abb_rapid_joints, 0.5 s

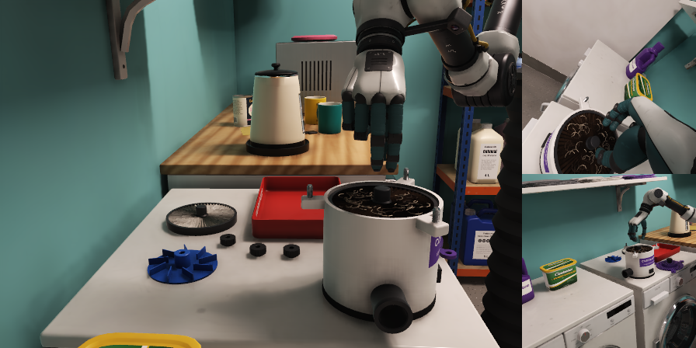R joints 41 -6 82 11 -89 -23, 615 -140 203, 0 0 -100, 88 48 0, 36, tips 15 21 124, 24 72 126, 6 73 126, -10 40 66, -21 39 60. Torso joints 460. Base. Camera 1142 154 354, -68 -68 -28, -70 71 -3
MoveAbsJ [40.8,-5.6,82.5,11.2,-89.3,-22.9], vmax, fine, tool0;
g_MoveTo 36.0;
Set_thumb [15.2,21.3,124.5];
Set_index [23.7,71.9,125.6];
Set_middle [6.2,72.8,125.5];
Set_ring [-9.8,39.8,66.2];
Set_little [-20.9,39.0,59.9];
Set_torso [460.1];
Set_base [0.0,0.0,0.0];

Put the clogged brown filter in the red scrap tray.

MoveAbsJ [38.2,-5.3,79.7,11.5,-84.2,-24.2], vmax, fine, tool0;
Set_thumb [15.2,21.5,124.7];
Set_index [23.8,71.4,125.1];
Set_middle [6.2,71.8,125.1];
Set_ring [-9.9,39.7,66.1];
Set_little [-21.5,39.0,60.0];
Set_base [0.1,0.0,0.0];
